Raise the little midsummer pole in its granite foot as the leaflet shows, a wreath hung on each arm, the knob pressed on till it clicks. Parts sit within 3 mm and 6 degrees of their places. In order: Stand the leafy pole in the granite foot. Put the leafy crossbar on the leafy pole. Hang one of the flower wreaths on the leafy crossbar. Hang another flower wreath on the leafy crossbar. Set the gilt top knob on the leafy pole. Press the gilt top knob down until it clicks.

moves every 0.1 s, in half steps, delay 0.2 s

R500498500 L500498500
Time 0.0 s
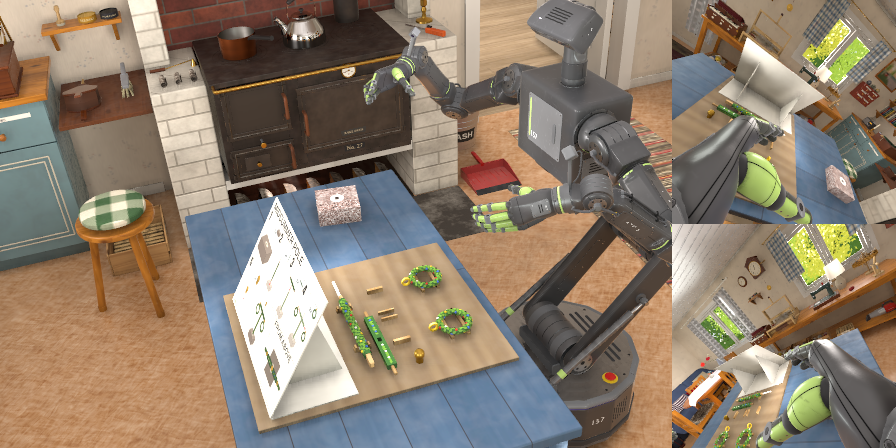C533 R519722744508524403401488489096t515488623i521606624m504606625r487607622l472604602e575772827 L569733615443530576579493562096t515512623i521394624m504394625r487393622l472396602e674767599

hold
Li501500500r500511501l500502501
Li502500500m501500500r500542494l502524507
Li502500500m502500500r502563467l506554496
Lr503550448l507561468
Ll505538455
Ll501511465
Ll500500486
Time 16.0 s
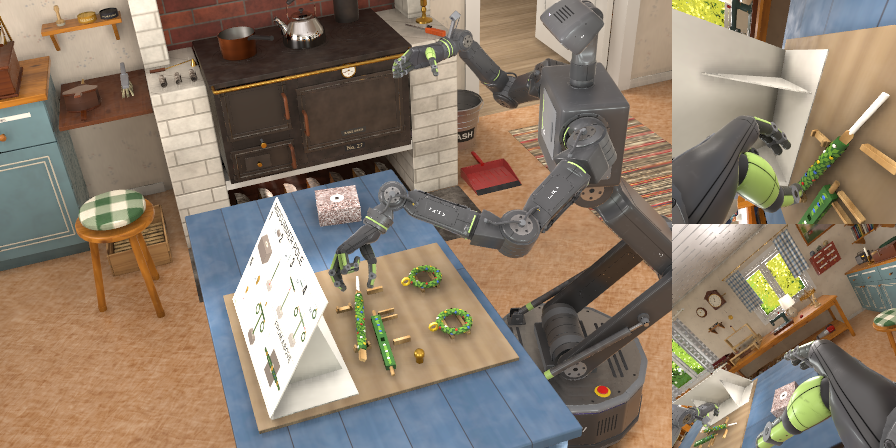C533 R540722780475524406403488523096t515488623i521606624m504606625r487607622l472604602e621772839 L487776600502580440600499502047t515485624i524422625m507422625r490460565l479461560e582754609

L502500476494500500500
hold
hold
hold
hold
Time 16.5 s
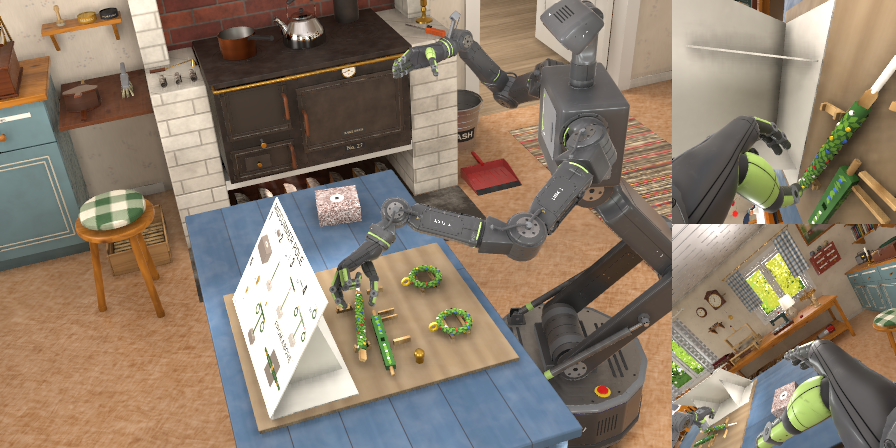C533 R540722780475524406403488523096t515488623i521606624m504606625r487607622l472604602e621772839 L487777588501574433600500502047t515485624i524422625m507422625r490460565l479461560e584754607

hold
L503510497t500495500i500505500m500505500
L504524491
L506534487t500495500i500505500m500505500e507508496
L504538485t500496500i500504500m500504500e505508497
L504538486t500496500e502508499
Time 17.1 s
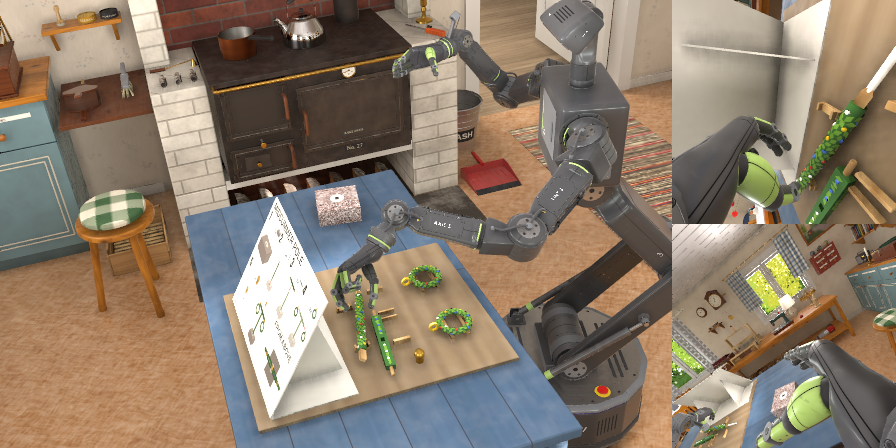C533 R540722780475524406403488523096t515488623i521606624m504606625r487607622l472604602e621772839 L488780587501574433600500502040t515481624i524426625m507426625r490460565l479461560e585755606

L503536488t500498500m500501500
L503528490t500493499i499504499m500503499r500500499l500500498
L502520492t500499500i500502500m500501500r500500501l501500500
Lt500494499i500503499m500503499r500500499l500500499
L502502501t500502501i500498501m500499501r500500501l500500501
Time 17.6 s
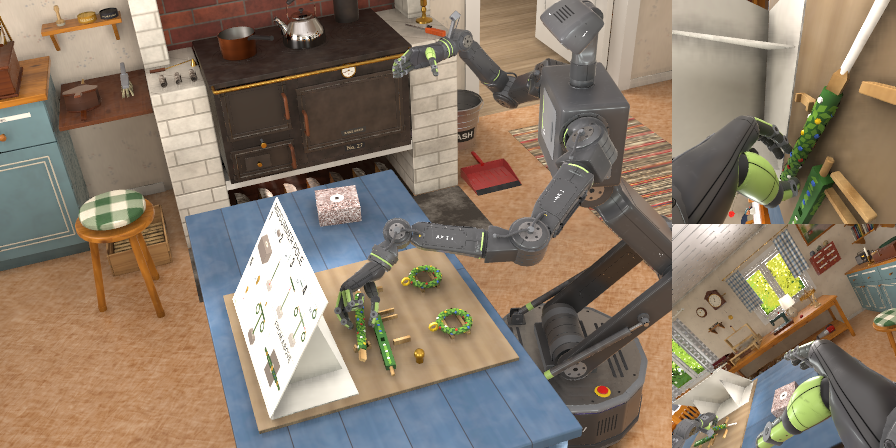C533 R540722780475524406403488523096t515488623i521606624m504606625r487607622l472604602e621772839 L488790584501574433600500502031t515476624i524431625m506430625r491460565l479461559e587757606

hold
hold
Lt500495500i500506500m500505500
L502496501500498500500t500494500
Lt500494500i500507500m500506500
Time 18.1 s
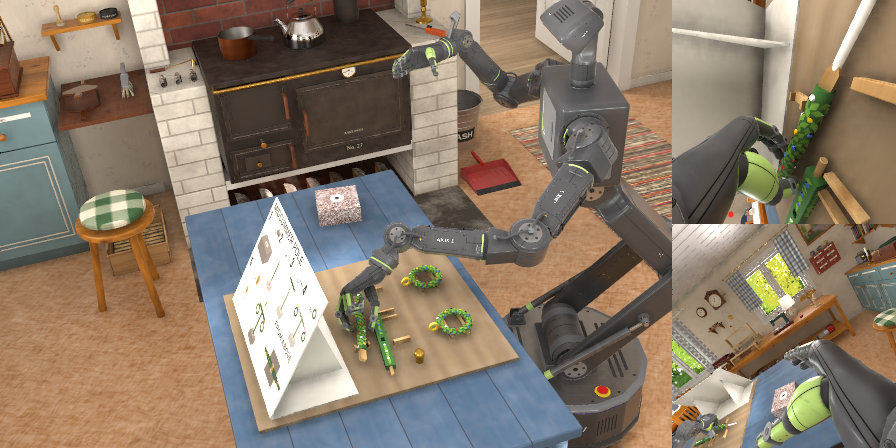C533 R540722780475524406403488523096t515488623i521606624m504606625r487607622l472604602e621772839 L488792583501574433600500502030t515475625i523431626m506430626r491460566l479461560e587758606

Lt500495500i500506500m500505500
Lt500499500i500507500m500505500
Lt500496499i500503499m500502499
Lt501489497i499504498m500503498r499499498l500500498
Lt502483494i499505497m499504497r500500497l501500497
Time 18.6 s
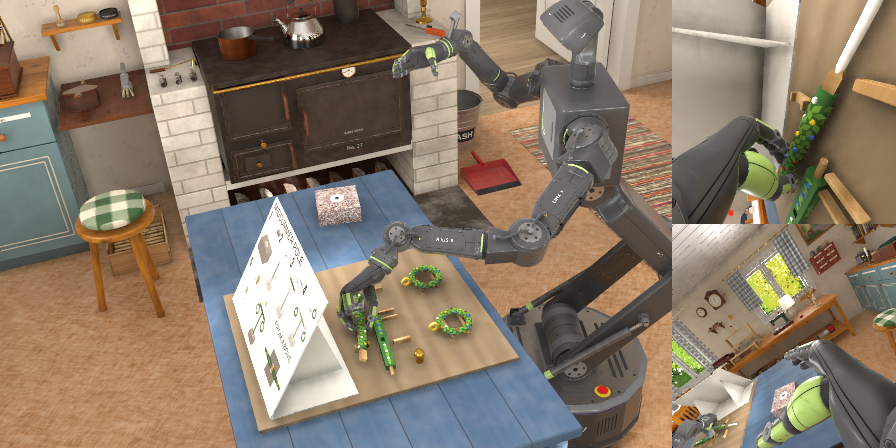C533 R540722780475524406403488523096t515488623i521606624m504606625r487607622l472604602e621772839 L488791584502574433600500503018t515471625i524439627m507438626r491460566l479461560e587758606

L502496499i499506498m499506498r500500497
L502486501t501485495i499509497m499507497r500500497l501499497
L502474501t501486496r500500497
L502462501i498510497r500500497l500500498
L502456501r500500497l500500498
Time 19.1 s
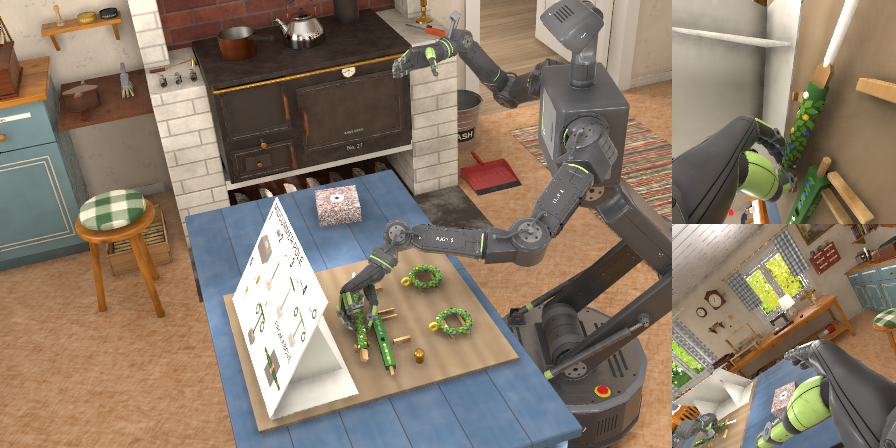C533 R540722780475524406403488523096t515488623i521606624m504606625r487607622l472604602e621772839 L488790583502574433600500503015t515468624i525438626m506437625r490460562l479460556e587758606

L499456502
L502464501m500506498r500499497l500499498
L502478501
hold
Lr499499499l500499499
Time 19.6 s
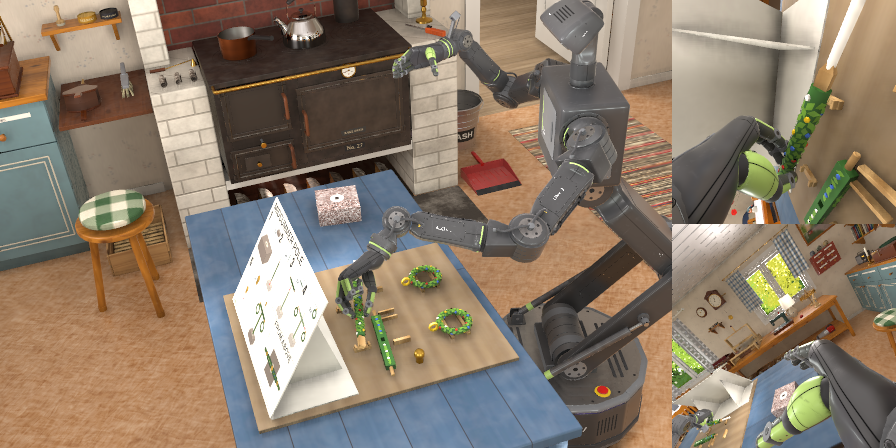C533 R540722780475524406403488523096t515488623i521606624m504606625r487607622l472604602e621772839 L488780584502574433600500502015t515468624i524439626m506438625r490459558l479460553e586754605

hold
L501498502
L501494519505498503500r500499499
L500488539510494509500
L497482559517488513500
L495478573523484514500
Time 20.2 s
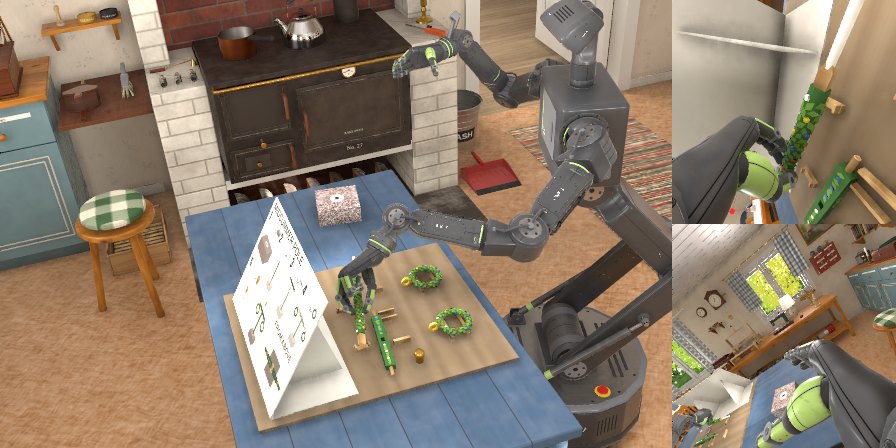C533 R540722780475524406403488523096t515488623i521606624m504606625r487607622l472604602e621772839 L488780586501576435600502504015t515468624i524439626m506438625r490458556l478459551e585754606

L494474583525484517500
L495474590526484517500
L495474590526482517500e476502527
L495474588528482518500
L495476588528482518500
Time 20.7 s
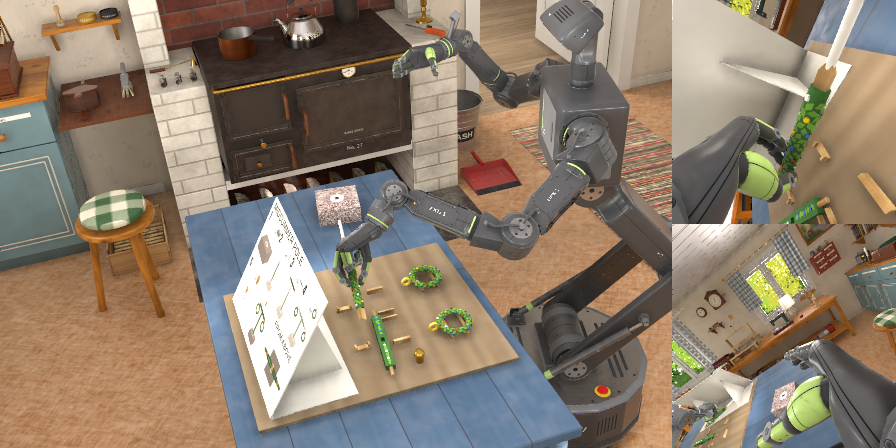C533 R540722780475524406403488523096t515488623i521606624m504606625r487607622l472604602e621772839 L486775608497588453597514520015t515468624i524439626m506438625r490458556l478459551e581756611

L497476590526482517500
L497476590526482519500
L495476590528482520500
L495476588526484517500
L497476588526484517500
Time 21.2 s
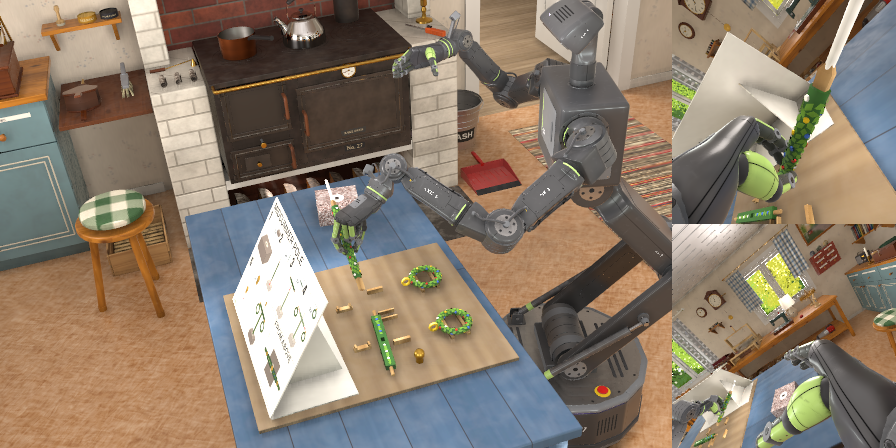C533 R540722780475524406403488523096t515488623i521606624m504606625r487607622l472604602e621772839 L484769633487596475589523540015t515468624i524439626m506438625r490458556l478459551e575759620

L497476588526482517500e477506548
L497478588526482517500e477502550
L495478590528482520500
L497478590528484520500
L497478588526484517500
